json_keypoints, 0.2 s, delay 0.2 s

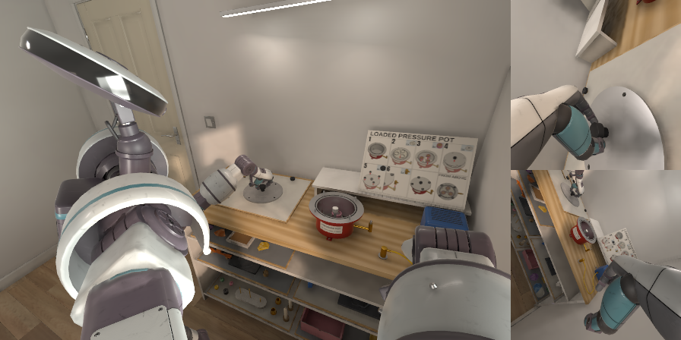R 545 -452 1138, 37 -27 -89, 58 81 -1, 34, tips 21 21 153, 21 96 155, 9 54 93. L 659 508 874, 6 46 -88, -99 13 0, 16, tips 22 -32 153, 23 -82 155, 8 -54 90. Base. Camera 76 -598 1640, 39 79 -46, 87 -49 -10
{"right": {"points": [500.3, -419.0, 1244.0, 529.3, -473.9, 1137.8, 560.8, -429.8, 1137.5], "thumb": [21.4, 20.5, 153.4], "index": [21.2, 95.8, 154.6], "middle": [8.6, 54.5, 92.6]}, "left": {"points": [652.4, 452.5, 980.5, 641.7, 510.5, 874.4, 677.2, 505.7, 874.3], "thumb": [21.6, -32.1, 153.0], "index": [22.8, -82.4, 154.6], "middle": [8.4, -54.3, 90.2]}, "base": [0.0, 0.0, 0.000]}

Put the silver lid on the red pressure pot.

{"right": {"points": [500.2, -419.1, 1244.0, 529.2, -474.1, 1137.9, 560.7, -429.9, 1137.5], "thumb": [21.4, 20.7, 153.4], "index": [21.1, 95.8, 154.6], "middle": [8.6, 54.6, 92.1]}, "left": {"points": [656.3, 435.9, 1011.7, 654.3, 493.6, 906.0, 674.2, 490.6, 905.9], "thumb": [25.6, -72.1, 138.0], "index": [30.7, -41.3, 137.7], "middle": [8.4, -53.8, 85.2]}, "base": [0.0, -0.1, 0.000]}
